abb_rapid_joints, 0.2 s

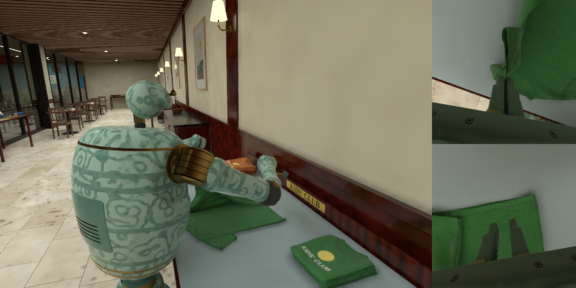R joints 63 29 -52 71 80 -107 97, 616 -264 84, 20 -6 -98, -55 -83 -6, 18. L joints 77 22 -73 101 119 -132 91, 461 79 169, 3 5 -100, -52 -85 -6, 2. Torso joints 322. Base. Camera -481 -711 659, 79 56 -23, 57 -82 -3
T_ROB_R: MoveAbsJ [62.6,28.8,-51.6,70.8,79.8,-106.6,97.2], vmax, fine, tool0;
T_ROB_R: g_MoveTo 18.3;
T_ROB_L: MoveAbsJ [77.3,22.1,-72.9,101.1,118.7,-132.0,90.9], vmax, fine, tool0;
T_ROB_L: g_MoveTo 2.4;
Set_torso [321.9];
Set_base [0.0,0.0,0.0];

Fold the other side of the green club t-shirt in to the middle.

T_ROB_L: MoveAbsJ [76.2,24.4,-69.9,99.8,119.2,-132.0,83.7], vmax, fine, tool0;
T_ROB_L: g_MoveTo 1.8;
Set_base [-0.1,-0.1,0.0];
